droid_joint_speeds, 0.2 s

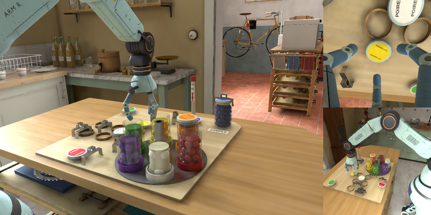R joints -2 46 79 0 50 -68, 597 24 56, 1 0 -100, 34 94 1, 81, tips 0 -49 147, 42 25 147, -42 24 147. Torso joints 318. Base. Camera -143 -511 366, 81 51 -30, 52 -85 -4

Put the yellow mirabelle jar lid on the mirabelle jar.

[-0.04, 0.09, -0.01, -0.08, -0.06, 0.05, 0.49, 0.000, 0.000, 0.000, 0.000, 0.000, 0.000, 0.000, 0.000, 0.000, 0.000, 0.000, 0.000, 0.00]
